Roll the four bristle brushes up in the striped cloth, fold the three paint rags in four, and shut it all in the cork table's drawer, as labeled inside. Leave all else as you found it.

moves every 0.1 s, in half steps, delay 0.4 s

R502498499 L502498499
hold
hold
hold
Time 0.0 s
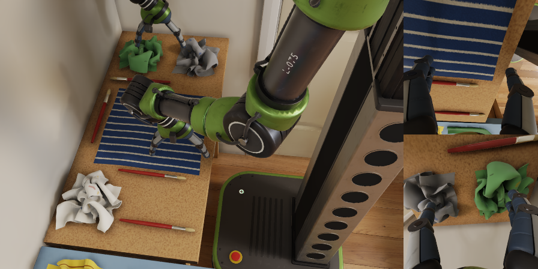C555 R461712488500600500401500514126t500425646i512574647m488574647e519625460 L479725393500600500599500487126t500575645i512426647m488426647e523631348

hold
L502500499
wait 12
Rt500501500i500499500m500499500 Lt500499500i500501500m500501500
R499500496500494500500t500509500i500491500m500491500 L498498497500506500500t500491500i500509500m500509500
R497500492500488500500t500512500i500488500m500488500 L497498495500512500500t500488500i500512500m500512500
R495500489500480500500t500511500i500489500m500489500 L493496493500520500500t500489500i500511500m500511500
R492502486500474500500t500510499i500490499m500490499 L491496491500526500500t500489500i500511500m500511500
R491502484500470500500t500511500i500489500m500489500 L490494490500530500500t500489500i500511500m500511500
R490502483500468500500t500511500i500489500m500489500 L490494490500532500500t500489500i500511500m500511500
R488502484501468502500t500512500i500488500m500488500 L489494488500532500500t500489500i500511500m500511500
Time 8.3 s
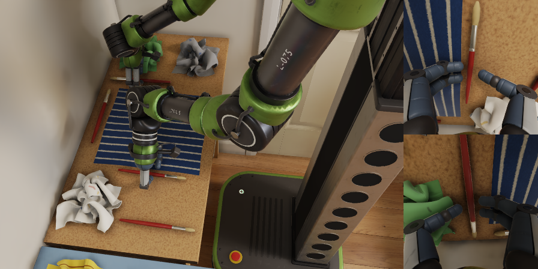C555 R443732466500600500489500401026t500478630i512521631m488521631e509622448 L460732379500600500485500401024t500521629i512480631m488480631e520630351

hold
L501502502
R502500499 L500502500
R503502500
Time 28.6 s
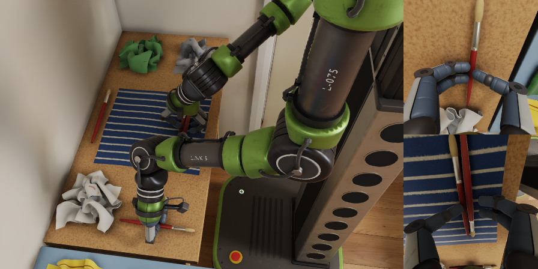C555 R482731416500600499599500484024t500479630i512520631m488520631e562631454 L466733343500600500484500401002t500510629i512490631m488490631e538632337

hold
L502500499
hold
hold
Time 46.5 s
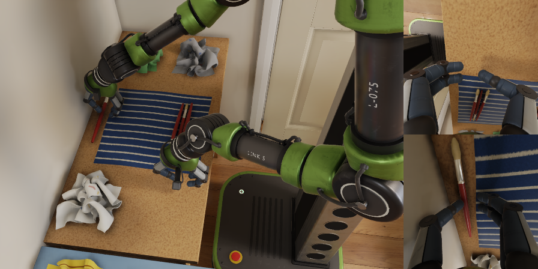C555 R421729433489599501598511487025t500478646i512520646m488520647e514624441 L482720368501600500401501514024t500521629i512480631m488480631e562627318

hold
Rt500502499
hold
hold
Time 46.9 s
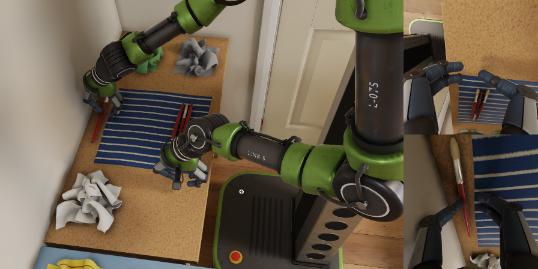C555 R422729433493600501599508487026t500478646i512520646m488520647e513624441 L482720368501600500401501514024t500521629i512480631m488480631e562627318

Rt500502500
hold
Rt500501500i500499500m500499500
Rt500504500i500495500m500495500
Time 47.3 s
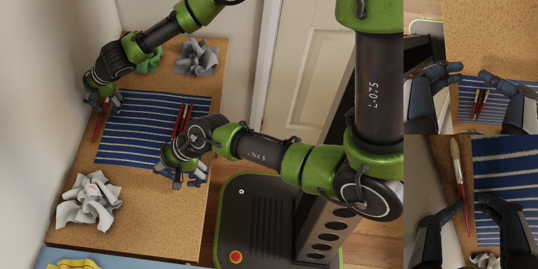C555 R422729433494600500599506487025t500478645i512520646m488520647e512623441 L482720368501600500401501514024t500521629i512480631m488480631e562627318

hold
R504500499i500495500m500495500
Rt500503501i500495500m500495500
Rt500503501i500495500m500495500
R504500502t500503501i500495500m500495500
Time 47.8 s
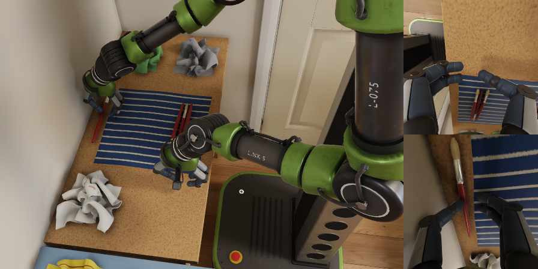C555 R422729433494600500599506487023t500479645i512519646m488519647e512623441 L482720368501600500401501514024t500521629i512480631m488480631e562627318

Rt500498500i500495500m500495500
Ri500495500m500495500
Ri500495500m500495500
R503500500t500500501i500499500m500499500
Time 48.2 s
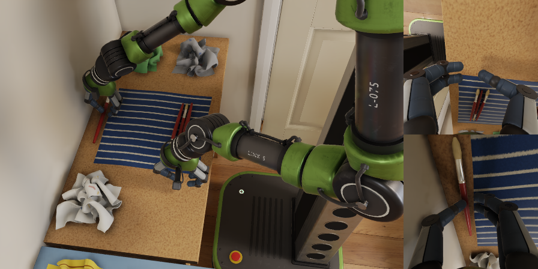C555 R422728433494600500599506487013t500483645i512513647m488513647e513624441 L483720368501600500401501514024t500521629i512480631m488480631e562627318

R503498500t500504500i500498499m500498499
Rt500507498i500497498m500496498
Ri500496498
Rt500504499i500498499
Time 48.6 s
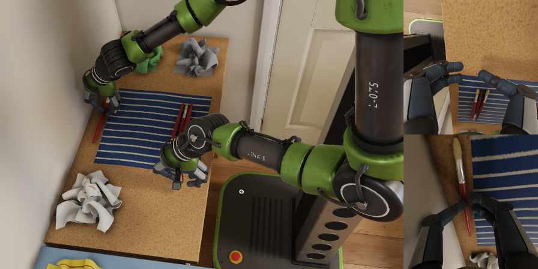C555 R422728433494600500599506487008t500483645i512507647m488507647e513624441 L482720368501600500401501514024t500521629i512480631m488480631e562627318

Ri500499500m500499500
Rt500502500i500499500m500499500
Ri500498500
Rt500503499m500498499
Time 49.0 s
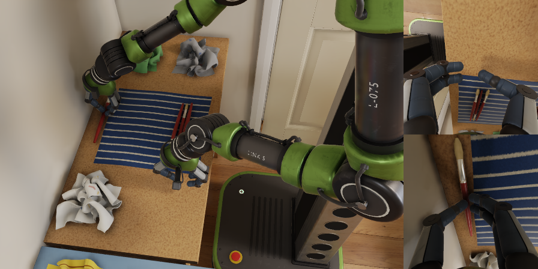C555 R422728433494600500599506487000t500487643i512504645m488504645e513624441 L482720368501600500401501514024t500521629i512480631m488480631e562627318

R504500499
hold
R503500500i500499500m500499500
hold
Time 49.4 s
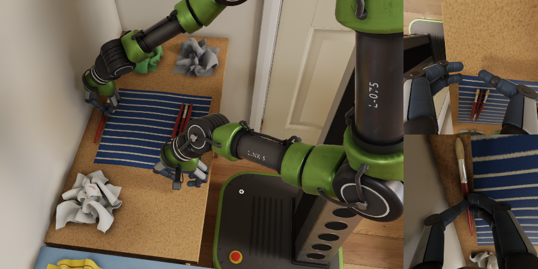C555 R422728433494600500599506487000t500488644i512503645m488503645e513624441 L483720368501600500401501514024t500521629i512480631m488480631e562627318

hold
hold
Rt500501500
Ri500499499
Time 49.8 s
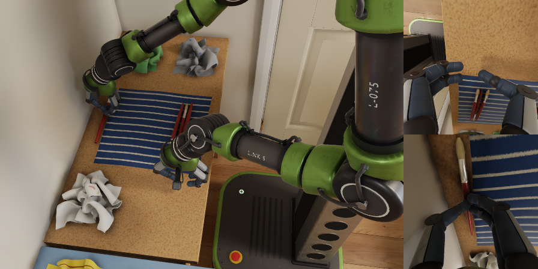C555 R423728433494600500599506487000t500491643i512502645m488502645e513624441 L483720368501600500401501514024t500521629i512480631m488480631e562627318

hold
R503498500
hold
Ri500499500
R500500500t500501500
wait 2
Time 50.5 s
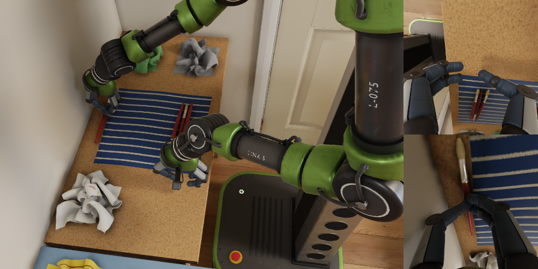C555 R423728433494600500599506487000t500491643i512502645m488502645e513624441 L482720368501600500401501514024t500521629i512480631m488480631e562627318

hold
R503494500m500498499
R503488500
R503484500
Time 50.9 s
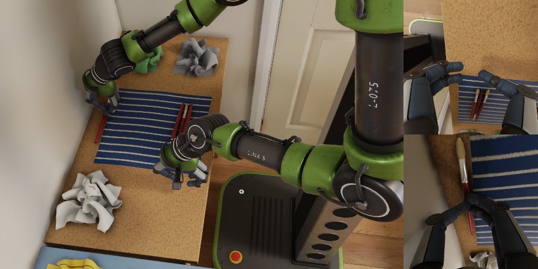C555 R422728433494600500599506487000t500491643i512502645m488502645e513624441 L483720368501600500401501514024t500521629i512480631m488480631e562627318

R503482500m500499500
R503482500t500498503i500502502m500503502
R503480500t500500503
R504482499t500501502i500502501
R503482500t500504500
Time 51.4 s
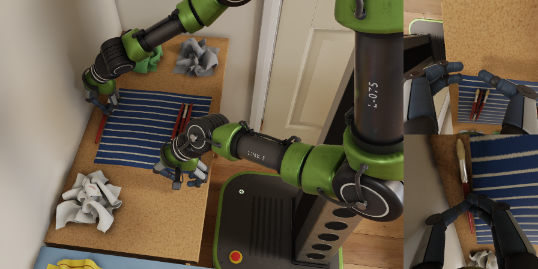C555 R423726433494600500599506487000t500491643i512502645m488501645e515625441 L482720368501600500401501514024t500521629i512480631m488480631e562627318

R503482500t500502499i500499499m500499500
R503482500t500505497i500496498m500496498
R502486499t500505497i500495498m500495498
hold
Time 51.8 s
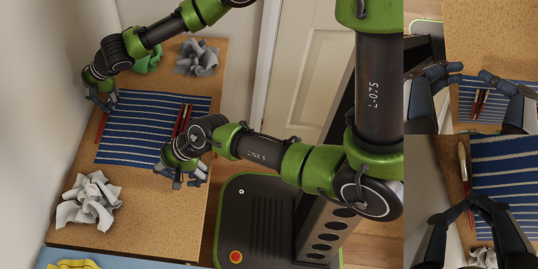C555 R423724433494600500599506487000t500491646i512504647m488504646e517626442 L482720368501600500401501514024t500521629i512480631m488480631e562627318

Rt500501500i500499500m500499500
hold
hold
R501500502t500500499i500501500m500500499
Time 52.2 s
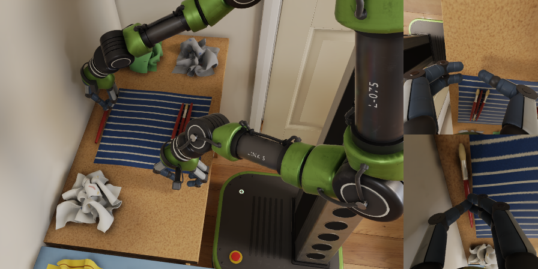C555 R423721433494600500599506487000t500494644i512502646m488502646e519626442 L482720368501600500401501514024t500521629i512480631m488480631e562627318

R501504502t500495500i500507500m500507500
R501508502t500489501i500514501m500514501
R500512500502500499500t500488501i500515500m500515501
R500512500
R498514501i500506500
R498514501
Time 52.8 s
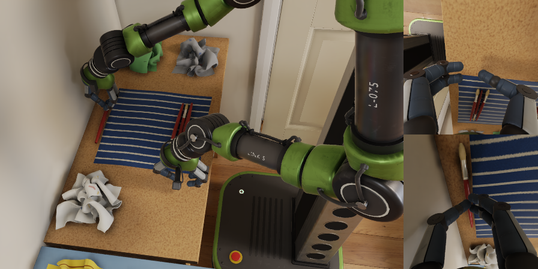C555 R423721433494600500599506487000t500491644i512506646m488506646e519626442 L482720368501600500401501514024t500521629i512480631m488480631e562627318

R498514501499502498500
R500514500
R500514500
R502514499500500500500
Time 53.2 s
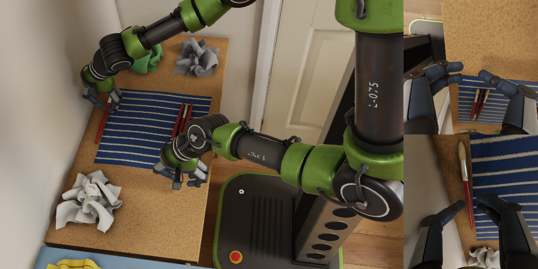C555 R423724433495600501599505487021t500480645i512518646m488518647e517626442 L482720368501600500401501514024t500521629i512480631m488480631e562627318

R503514500
R503514500
R502514499
R501512502
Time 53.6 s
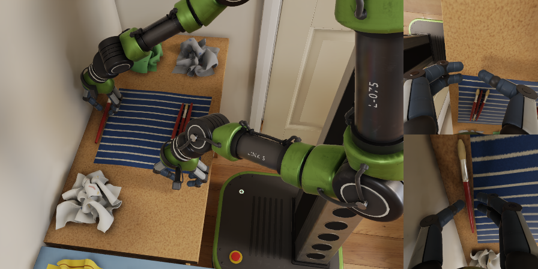C555 R422727433496600501599504486022t500480645i512519647m488519647e513624441 L482720368501600500401501514024t500521629i512480631m488480631e562627318

R500508500
R503504500
R503502500
R503500500
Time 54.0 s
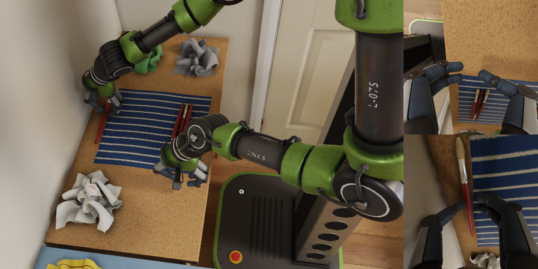C555 R422729433496600501599504486022t500480645i512519647m488519647e512623441 L482720368501600500401501514024t500521629i512480631m488480631e562627318

hold
Rm500501500
hold
Ri500495500m500495500
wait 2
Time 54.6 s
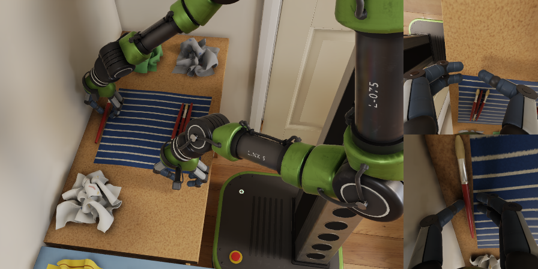C555 R422730433496600501599504486022t500480645i512519646m488518647e510622441 L483720368501600500401501514024t500521629i512480631m488480631e562627318

Ri500495500m500494500
Ri500495500m500494499
Ri500495500m500498499
Ri500495500
Ri500495500
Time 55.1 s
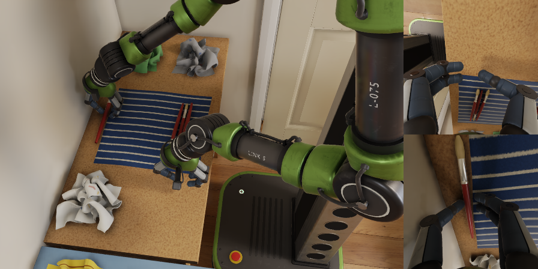C555 R422730433496600501599504486019t500480645i512514647m488517647e510622441 L483720368501600500401500514024t500521629i512480631m488480631e562627318

Ri500495500m500499500
Ri500495500m500499500
Ri500494500
Rt500501500i500498499
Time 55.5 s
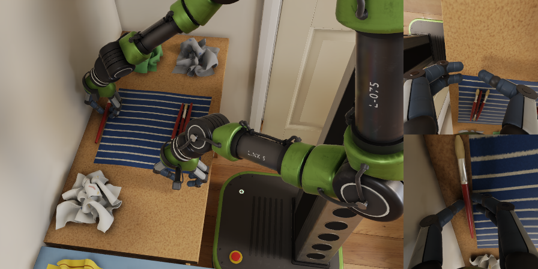C555 R422730433496600501599504486016t500480645i512508647m488517647e510622441 L482720368501600500401501514024t500521629i512480631m488480631e562627319

Rt500505499i500496498m500496499
Rt500508498i500494497m500494498
hold
Rt500505498i500495498m500496499
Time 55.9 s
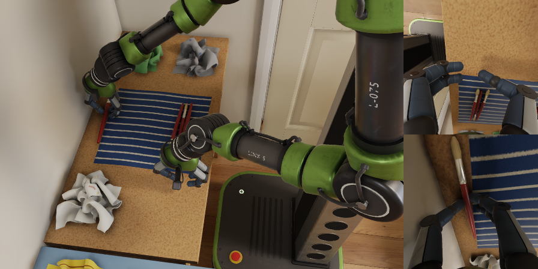C555 R422730433496600501599504486015t500480645i512506648m488516647e510622441 L483720368501600500401501514024t500521629i512480631m488480631e562627318

Rm500498500
Rt500505498i500494497
Rt500504499i500494498
hold
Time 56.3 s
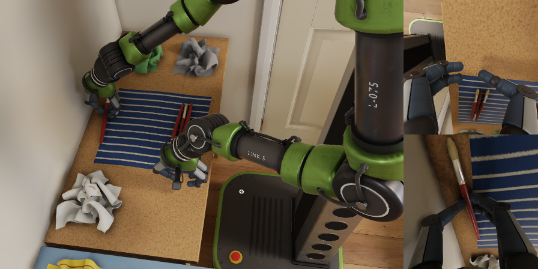C555 R422730433496600501599504486009t500482645i512505647m488512645e510622441 L482720368501600500401501514024t500521629i512480631m488480631e562627318

hold
R503494500
R503488500
R503484500
R503482500t500504499
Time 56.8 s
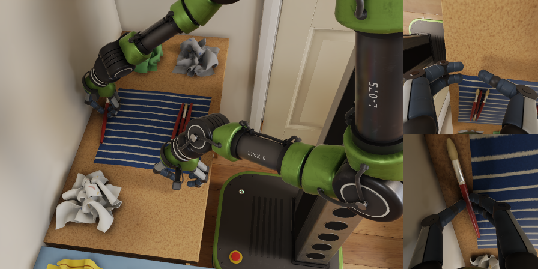C555 R422730433496600501599504486008t500483645i512505647m488510645e510622441 L482720368501600500401501514024t500521629i512480631m488480631e562627318

R504482499m500499500
R503480500t500503499i500499499m500498499
R503480500t500499502i500504501m500499501
R503484500t500501502m500498502
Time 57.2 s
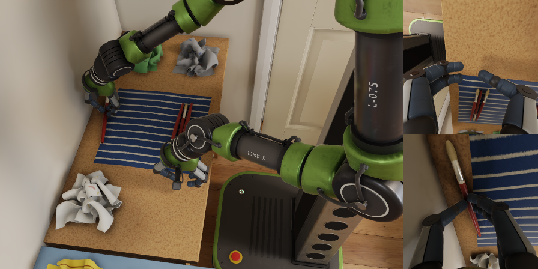C555 R422728433496600501599504486003t500486644i512501646m488510645e512623441 L482720368501600500401501514024t500521629i512480631m488480631e562627318

hold
Rt500504500i500502501m500496500
Rt500505500m500495500
Rt500501500i500506500m500502499
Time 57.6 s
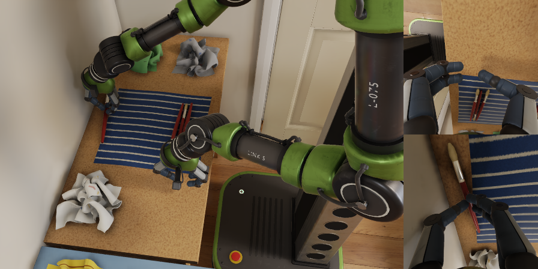C555 R423725433496600501599504486001t500487644i512501645m488509646e515625441 L482720368501600500401501514024t500521629i512480631m488480631e562627318

R501500502t500490500i500514500m500512500
Ri500514500m500513500
R501502504t500491500
R501504504m500505500
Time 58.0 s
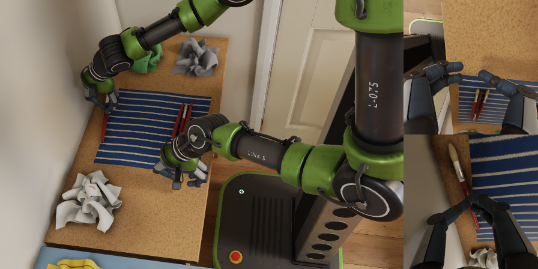C555 R423725433496600501599504486000t500491645i512504646m488506647e516625441 L482720368501600500401501514024t500521629i512480631m488480631e562627318

R501506504
R501508504i500501500
R501508504
R501508504
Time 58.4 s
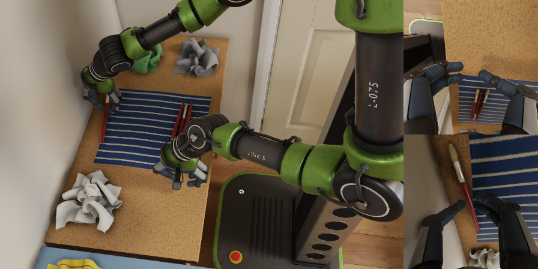C555 R423725433496600501599504486020t500481645i512517646m488518647e515625441 L482720368501600500401501514024t500521629i512480631m488480631e562627318

R502510503
R501510502
R503510500
R502508499
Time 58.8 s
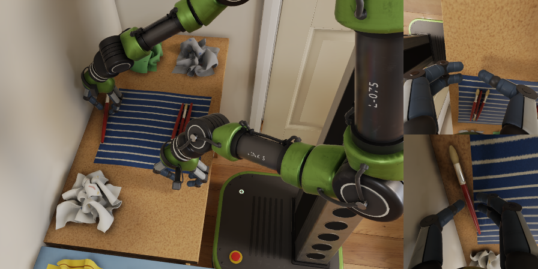C555 R422727434496600501599504486022t500480645i512519646m488519647e514624442 L482720368501600500401501514024t500521629i512480631m488480631e562627318

R502508499
hold
hold
R503502500
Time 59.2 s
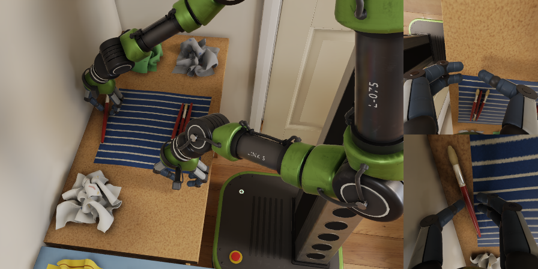C555 R422728434496600501599504486022t500480645i512519646m488519647e512624441 L482720368501600500401501514024t500521629i512480631m488480631e562627318

hold
hold
hold
hold
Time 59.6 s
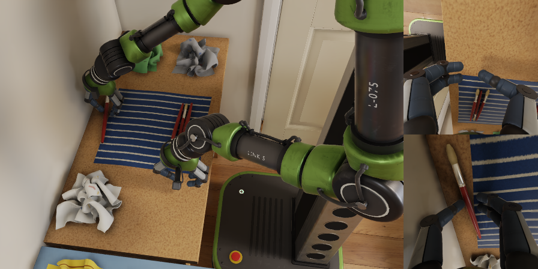C555 R422729434496600501599504486022t500480645i512519646m488519647e511623441 L482720368501600500401501514024t500521629i512480631m488480631e562627318

R504498499500500497500
R507498500498500494500
R513498498498500494500
R518500497498500494500
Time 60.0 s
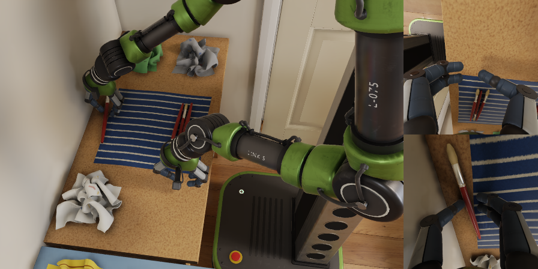C555 R422729434496600501599504486022t500480645i512519646m488519647e511623441 L482720368501600500401501514024t500521629i512480631m488480631e562627318

R523500498
R523500498
R523498498
R523498498
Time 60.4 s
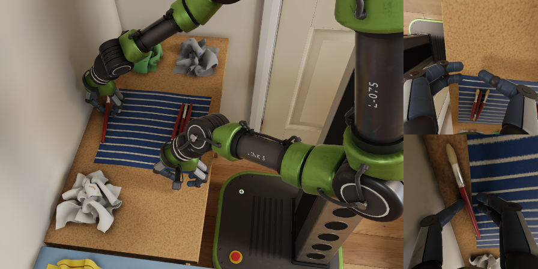C555 R423729434498600500599502486022t500480645i512519646m488519647e511623441 L482720368501600500401501514024t500521629i512480631m488480631e562627318

R525500497
R522500497
R522500497
R522498497
